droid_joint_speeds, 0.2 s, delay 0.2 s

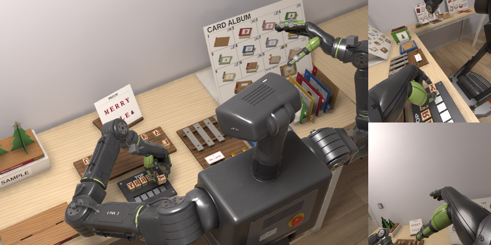R joints 16 52 48 128 97 -76 54, 360 -312 1271, 38 84 -39, 89 -22 40, 96, tips 15 -12 123, 21 106 124, 4 106 125, -13 107 122, -28 104 102. L joints 52 33 -60 87 101 -85 -41, 386 83 872, -40 3 -92, 8 100 0, 10, tips 15 -29 124, 15 -64 126, 7 -45 63, -10 -43 56, -22 -41 51. Torso joints 431. Base. Camera -596 601 2373, 57 -35 -75, -50 -86 2

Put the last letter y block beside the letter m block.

[0.00, 0.00, 0.00, 0.00, 0.00, 0.00, 0.00, 0.00, 0.000, 0.000, 0.000, 0.000, 0.000, 0.000, 0.000, 0.000, 0.000, 0.000, 0.000, 0.000, 0.000, 0.000, 0.000, 0.25, -0.47, -0.25, -0.47, -0.04, -0.69, -0.85, 1.00, 0.000, 0.000, 0.000, 0.000, 0.000, 0.000, 0.000, 0.000, 0.000, 0.000, 0.000, 0.000, 0.000, 0.000, 0.000, 0.000, 0.000, 0.000, 0.00]
